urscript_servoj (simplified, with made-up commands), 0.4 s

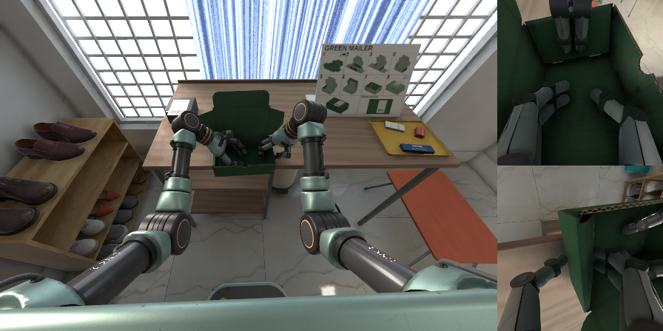R joints 33 -8 89 17 -111 -78, 586 -96 812, 15 39 -91, -1 92 40, 36, tips 0 -28 146, 12 25 146, -12 26 147. L joints 35 -8 75 39 -102 4, 585 11 802, 1 -70 -71, -98 14 -15, 31, tips 0 24 146, 12 -24 146, -12 -24 147. Torso joints 586. Base. Head -2 52. Camera 126 -3 1341, 62 -2 -79, -3 -100 0
right: servoj([0.5710, -0.1393, 1.5521, 0.2956, -1.9287, -1.3532])
right: rq_move(182)
right: set_thumb([0.000, -0.028, 0.146])
right: set_index([0.012, 0.025, 0.146])
right: set_middle([-0.012, 0.026, 0.147])
left: servoj([0.6078, -0.1447, 1.3024, 0.6721, -1.7757, 0.0687])
left: rq_move(193)
left: set_thumb([0.000, 0.024, 0.146])
left: set_index([0.012, -0.024, 0.146])
left: set_middle([-0.012, -0.024, 0.147])
set_torso([0.586])
set_base([0.000, 0.000, 0.0000])
set_head([-0.0347, 0.9073])

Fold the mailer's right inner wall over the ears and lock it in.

right: servoj([0.5839, -0.1712, 1.5274, 0.1919, -1.9384, -1.3997])
right: rq_move(211)
right: set_thumb([0.000, -0.017, 0.143])
right: set_index([0.012, 0.019, 0.145])
right: set_middle([-0.012, 0.018, 0.145])
left: servoj([0.6026, -0.1458, 1.2868, 0.6578, -1.7681, 0.0533])
left: rq_move(179)
left: set_thumb([0.000, 0.030, 0.147])
left: set_index([0.012, -0.023, 0.147])
left: set_middle([-0.012, -0.025, 0.148])
set_base([0.000, 0.000, -0.0002])
set_head([-0.0353, 0.9092])
